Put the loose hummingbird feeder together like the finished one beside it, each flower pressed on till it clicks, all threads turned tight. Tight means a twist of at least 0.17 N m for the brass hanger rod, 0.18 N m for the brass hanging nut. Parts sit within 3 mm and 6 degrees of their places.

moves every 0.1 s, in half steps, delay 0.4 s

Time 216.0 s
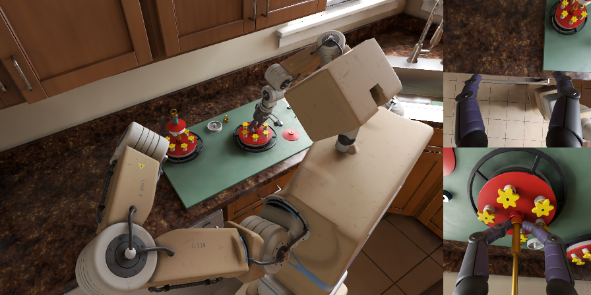C545 R524708492478594526425500434015t500484645i500515645e585617488 L430654376472588538581500559126t500575646i500426647e456598296

R501500498500512500500i500465480
R501500498500524500500
R499500497500534500500
R499500497502540501500
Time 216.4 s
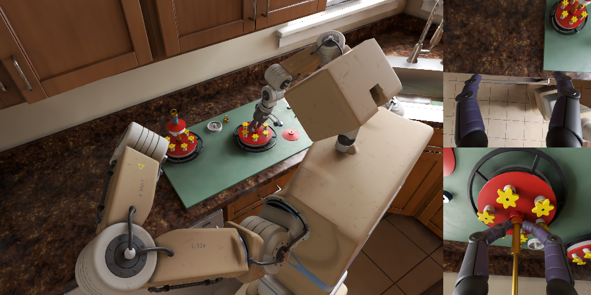C545 R524708492478594526424500435014t500484645i500515645e585617488 L430654376472588538581500559126t500575646i500426647e456597296

R499500497502542501500e460500481
R499500497500542500500
R499500497500542500500
R501500498499528502500
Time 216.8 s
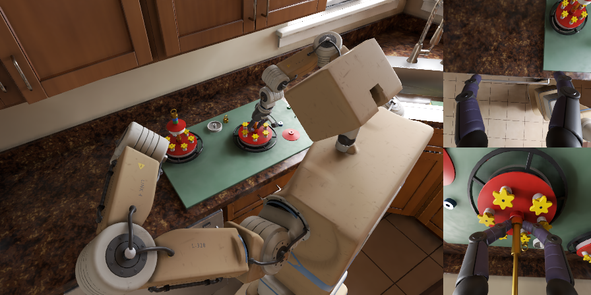C545 R524708492482594529415501447014t500484645i500514645e581617487 L430654376472588538581500559126t500575646i500426647e456597296

R501498498
hold
R503498499500500500500
hold
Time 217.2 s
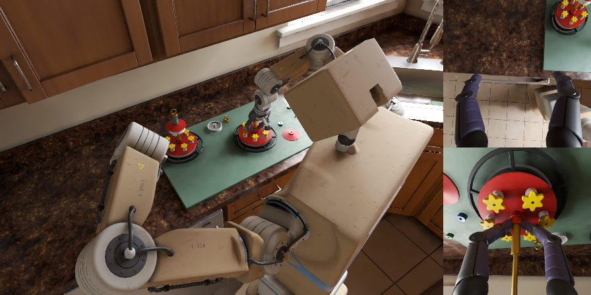C545 R524708492491594534404501473014t500484645i500514645e574618483 L430654376472588538581500559126t500575646i500426647e456597296

hold
hold
hold
Rt500524488i500469484
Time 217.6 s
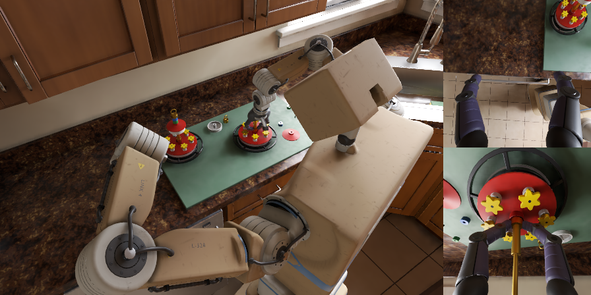C545 R524708492492594534403500477014t500484645i500514645e574618483 L430654376472588538581500559126t500575646i500426647e456597296

Rt500511495i500485494
Rt500499500i500500501
Rt500497500i500502500
Rt500496500i500504500
R504498500i500504500
Ri500503500
Rt500498500i500503500
Ri500503501
Rt500498500i500503501
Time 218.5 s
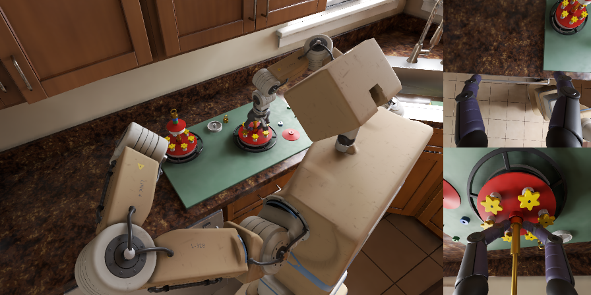C545 R524708492493594534403500477021t500480646i500517645e574618483 L430654376472588538581500559126t500575646i500426647e456597296

hold
hold
Ri500501500
hold
R504498500
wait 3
R503476499e501480494
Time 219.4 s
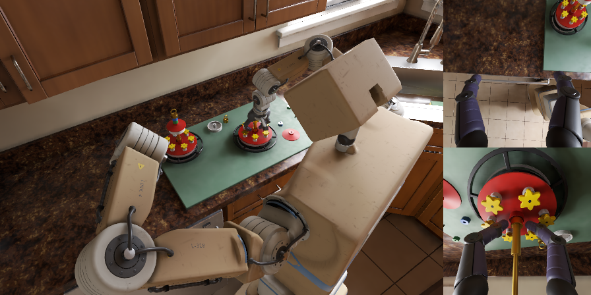C545 R524708492493594534403500477029t500477646i500523646e574618483 L430654376472588538581500559126t500575646i500426647e456597296

R503452499497500501500e507456488
R502434501488500497500e514448487
R502430504477500496500e517448487
R500442504471500495500e511464488
R502460504473500494500
R502480501481500496500
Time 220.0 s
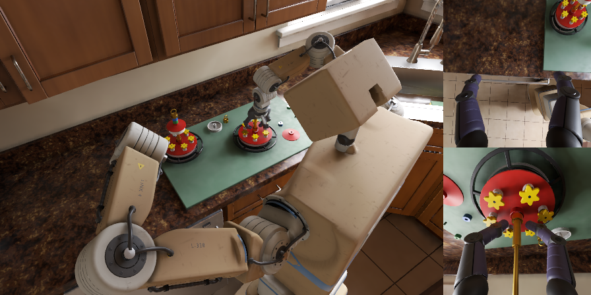C545 R524704492492594533403500477029t500477646i500523646e575613482 L430654376472588538581500559126t500575646i500426647e456598296

R502490501
hold
hold
R512474491500492500500t500504500i500496500
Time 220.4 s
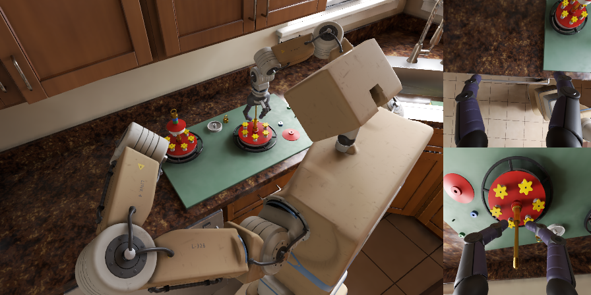C545 R524692493496599515403500477029t500477646i500523646e578606480 L430654376472588538581500559126t500575646i500426647e456598296

R524454479498478496500t500506498i500491497
R548454456492448491500t500503500i500497500
R571468433486420488500t500508498i500488496
R584474419483404486500t500498501i500502501
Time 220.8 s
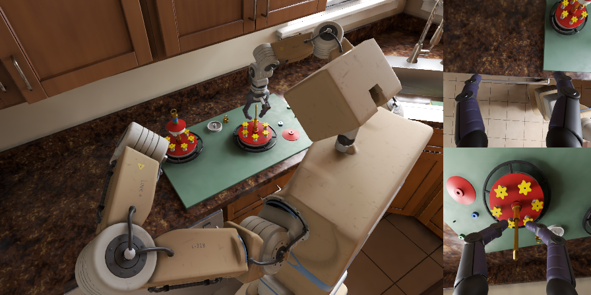C545 R523691493497599513403500477029t500477646i500523646e578606480 L430654376472588538581500559126t500575646i500426647e456598296

R581478420484402484500t500507498i500489497e544470496
R561486434485400482500t500496502i500506503e514474487
R533498452489400480500i500505502e479482481
R485518482495400476500e425492466
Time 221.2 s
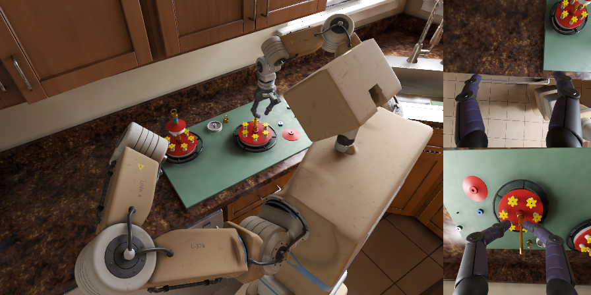C545 R532684484498600508416502446018t500482645i500516645e586599480 L430654375472588538581500559126t500575646i500426647e456598296

R445534512504400477500e386504450
R415546531509400477500e367518434
R406550538509400480500e372532426
R401550542511400481500e383550427
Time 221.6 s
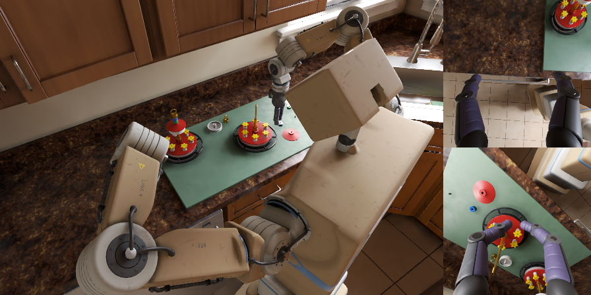C545 R544682470509600501479503402019t500481646i500517646e586594476 L430654376472588538581500559126t500575646i500426647e456597296

R406548543512402484500e400564437
R406548547513400482500e415582448
R407548552512398484500e433590464
R412542560517400491500e465580496
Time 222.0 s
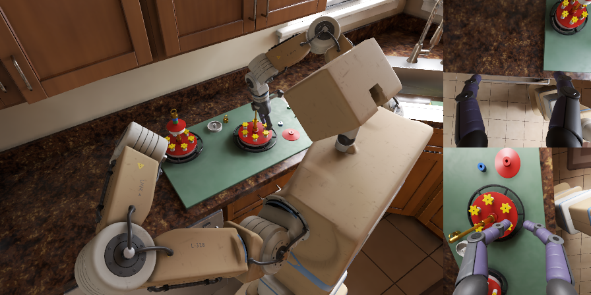C545 R529690476519597514540505408022t500480646i500519646e566597466 L430654376472588538581500559126t500575646i500426647e456597296

R419534568521400500500e497556529
R422528579525398505500e519550555
R422524582524398507500e536548569
R424522583523400509500e543550573
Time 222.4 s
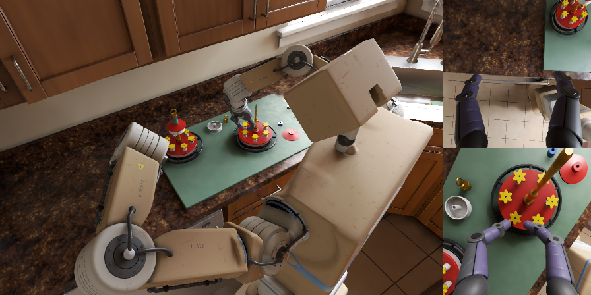C545 R507701487514593535593500464022t500480646i500519646e548616455 L430654375472588538581500559126t500575646i500426647e456597296

R429522579521408508500e544554563
R450528561517432507500e529558545
R474530536510462506500e519552527
R490520517506482506500e511532513
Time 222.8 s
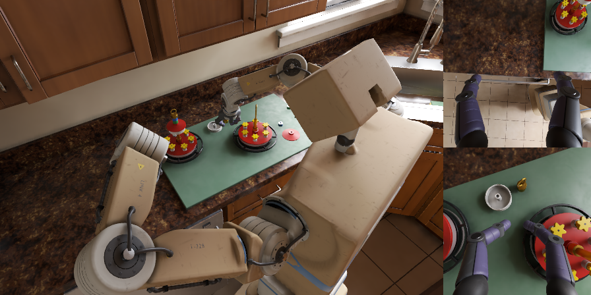C545 R491706500486587547597502525022t500480646i500519646e551623463 L430654376472588538581500559126t500575646i500426647e456597296

hold
hold
hold
R504510500
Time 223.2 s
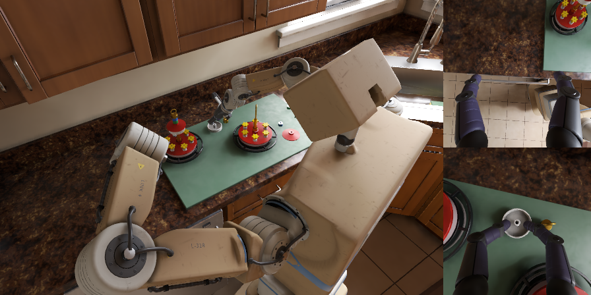C545 R479712512461582543574499568022t500480646i500519646e557633472 L430654376472588538581500559126t500575646i500426647e456598296

R504522500
R504526500
R504520500
R504510498
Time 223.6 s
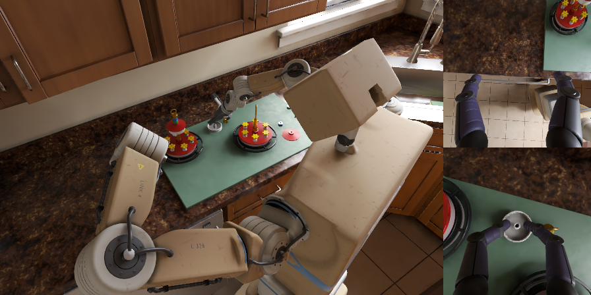C545 R479713513459581543572500570022t500480646i500519646e557635473 L430654375472588538581500559126t500575646i500426647e456597296

R504502498
hold
hold
hold
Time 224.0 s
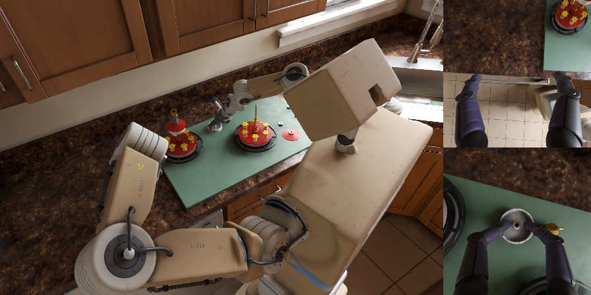C545 R479719513459581543572500570022t500480646i500519646e557638473 L430654376472588538581500559126t500575646i500426647e456597296

hold
R506496501
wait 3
Rt500506500i500495500
hold
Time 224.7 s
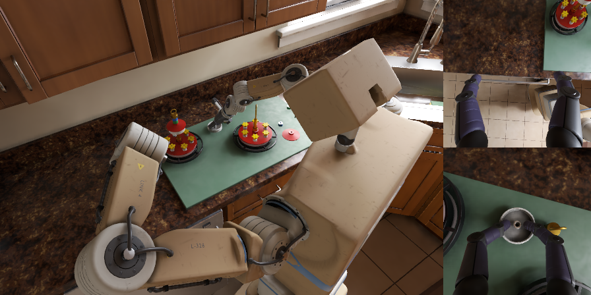C545 R479719513459581543572500570022t500480646i500519646e557638473 L430654376472588538581500559126t500575646i500426647e456597296

Rt500506500
Rt500506500i500495500
Rt500506500i500495500
Rt500502499i500498499
Rt500505497i500492496
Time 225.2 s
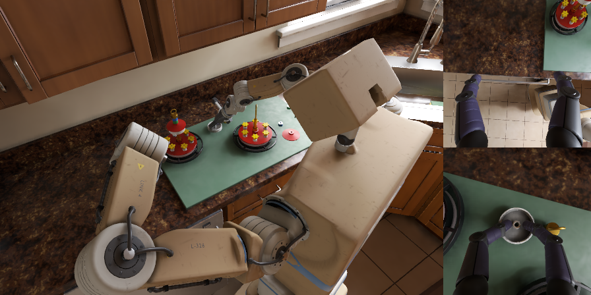C545 R479719513459581543572500570015t500484646i500516647e557638473 L430654376472588538581500559126t500575646i500426647e456597296

Rt500508495i500486493
Rt500511495i500483493
Ri500485493
Ri500485494
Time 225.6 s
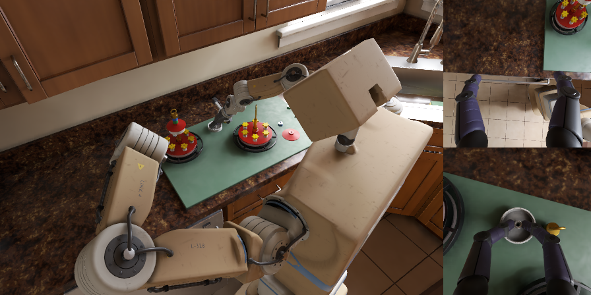C545 R479719513459581543572500570010t500488647i500514647e557638473 L430654376472588538581500559126t500575646i500426647e456597296

hold
hold
R508470498
R516442493
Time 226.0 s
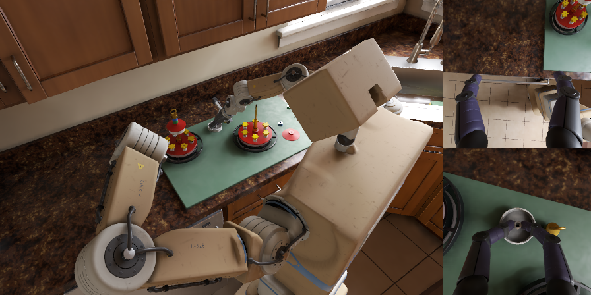C545 R479719513459581543572500570008t500488646i500513646e557638473 L430654376472588538581500559126t500575646i500426647e456597296

R535422483
R554416474498502499500
R565410468
R567410467
R567410467
